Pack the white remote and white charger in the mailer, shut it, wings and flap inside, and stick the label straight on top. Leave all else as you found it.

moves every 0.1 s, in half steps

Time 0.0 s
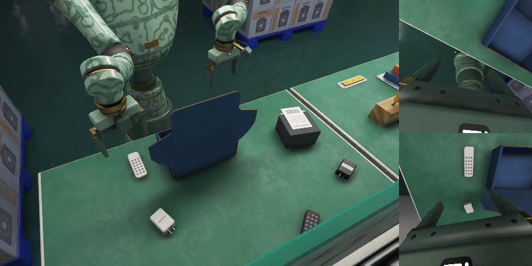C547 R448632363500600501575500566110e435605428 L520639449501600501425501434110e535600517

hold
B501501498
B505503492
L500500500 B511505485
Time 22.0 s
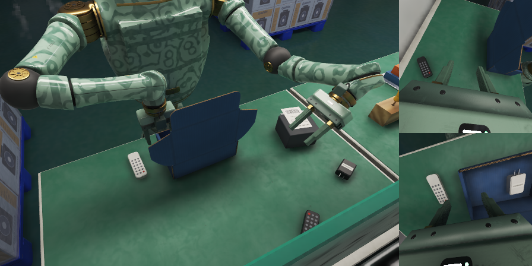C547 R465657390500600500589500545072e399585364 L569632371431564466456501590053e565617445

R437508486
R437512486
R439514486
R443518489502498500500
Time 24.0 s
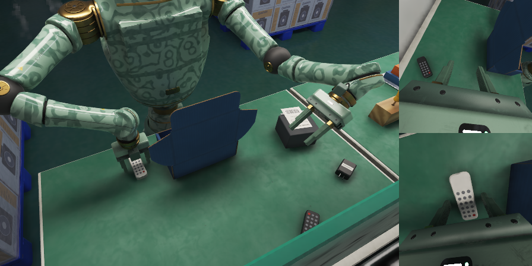C547 R443683380499600500588501548072e379596370 L569632371431564466456501590053e565617445

hold
hold
R500498502500500500460
R500500500500500500460
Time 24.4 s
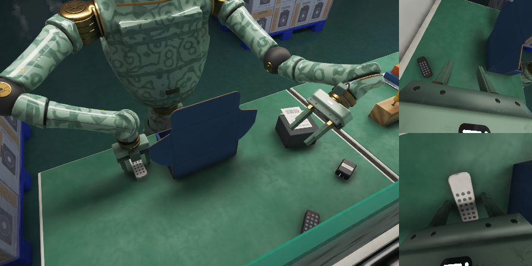C547 R443684380500600500588501548072e380596370 L569632371431564466456501590053e565617445

R500500500500500500460
R500500502500500500486
hold
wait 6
R500476500
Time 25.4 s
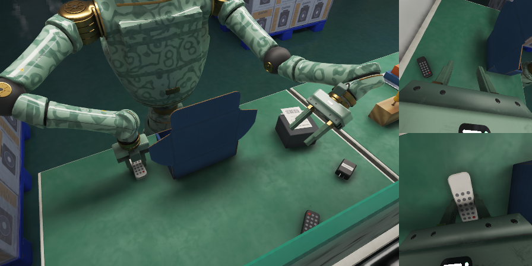C547 R443684380500600500588500548039e380596370 L569632371431564466456501590053e565617445

R500454500
R508438503
R515434506
R527440509
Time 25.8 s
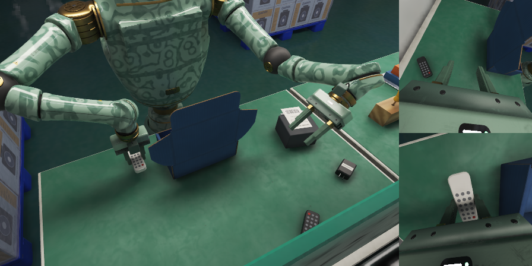C547 R444675380500600499588500548039e379590370 L569632371431564466456501590053e565617445

R535448514
R538456517500502500500
R538458517
R540462515
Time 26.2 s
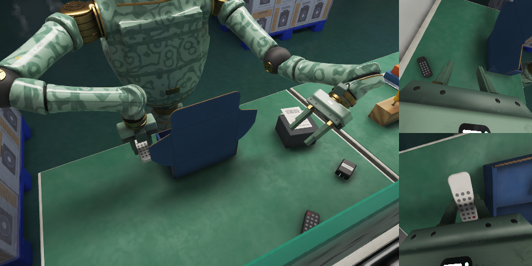C547 R452664383500600499588501547039e386586367 L569632371431564466456500590053e565617445

R542464515500502500500
R544470516
R548474518
R552484519
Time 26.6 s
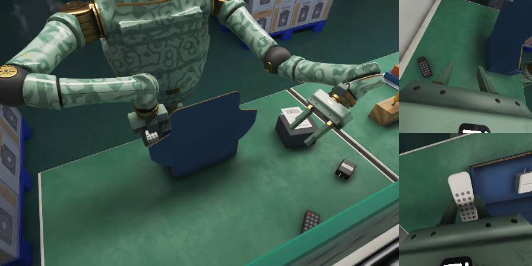C547 R462656387500600499589501546039e396584365 L569632371431564466456501590053e565617445

R556492517
R556502517500502498500
R557506515
R555510511
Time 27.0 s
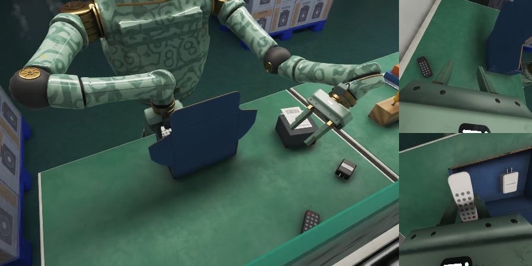C547 R473656390500600500589500545039e409585364 L569632371431564466456501590053e565617445

R555514509
R554516507500502500500e552522506
R548512504
R530506504
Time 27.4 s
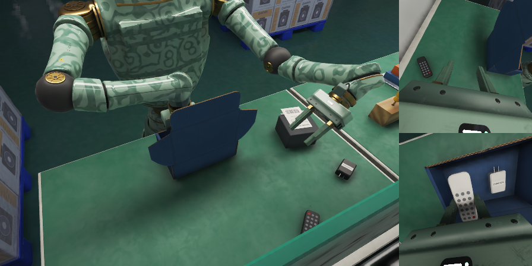C547 R485659392499600500590500544039e420589365 L569632371431564466456500590053e565617445

R510502501
hold
hold
hold
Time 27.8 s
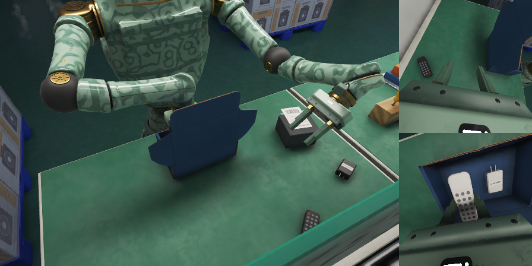C547 R487660392500600500590500544039e421589365 L569632371431564466456501590053e565617445

hold
R500516502
R500536502
R500560502
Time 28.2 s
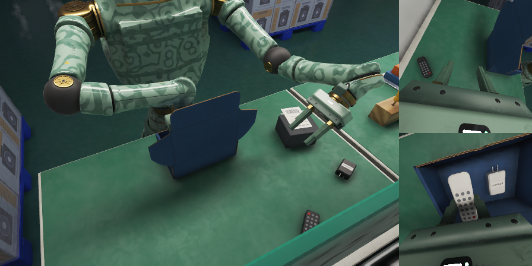C547 R487665392500600500590500544039e422591366 L569632371431564466456501590053e565617445

R500576502
R500574502
R500560502
R500544502
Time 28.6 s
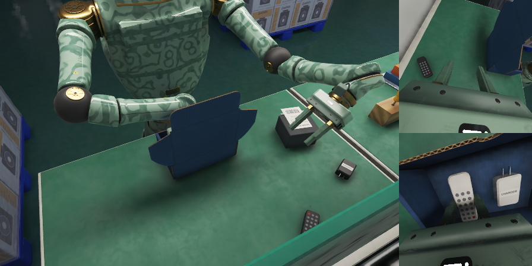C547 R487680392500600500590500544039e423600367 L569632371431564466456501590053e565617445

R500534500500500498517
R498520500
hold
hold
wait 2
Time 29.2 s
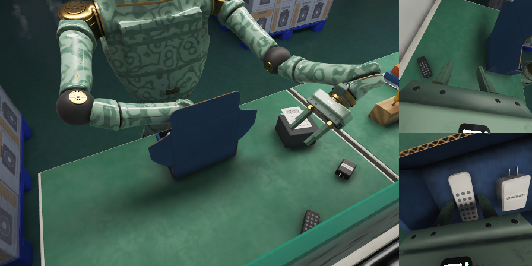C547 R487683392500600500590500544056e423603368 L569632371431564466456501590053e565617445

R500474502
R500448502
R500416500e493454489
R500396500500502500500e491444489
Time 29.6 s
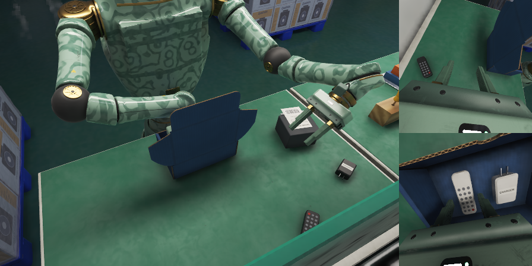C547 R487673392501600500590499544056e422597367 L569632371431564466456500590053e565617445

R498396502502508500500
R496406503504514500484
R496414503506520499500
R496416503508524497500
